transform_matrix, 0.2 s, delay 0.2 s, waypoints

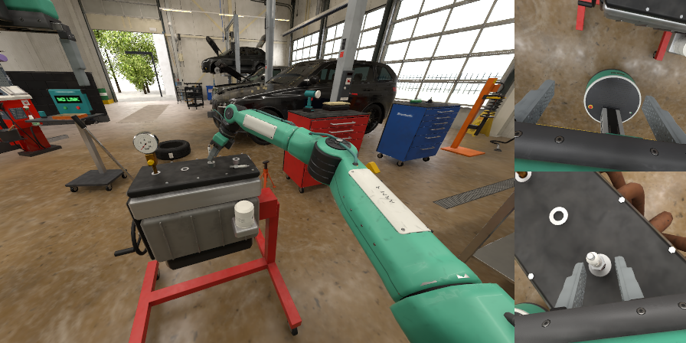R 846 -65 50, 30 48 -82, 85 -52 0, 37. L 615 235 336, 0 0 -100, 0 -100 0, 110. Camera 143 -29 336, 84 -28 -47, -32 -95 0
right matrix: 0.430 0.852 0.299 0.846 0.701 -0.524 0.484 -0.065 0.569 0.002 -0.822 0.050; gripper: 0.037
left matrix: 1.000 0.001 -0.002 0.615 0.001 -1.000 0.000 0.235 -0.002 0.000 -1.000 0.336; gripper: 0.110

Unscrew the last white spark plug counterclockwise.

right matrix: 0.791 0.280 0.544 0.839 0.227 -0.960 0.164 -0.059 0.569 -0.007 -0.823 0.052
left matrix: 1.000 0.001 -0.001 0.614 0.001 -1.000 0.000 0.236 -0.001 0.000 -1.000 0.336
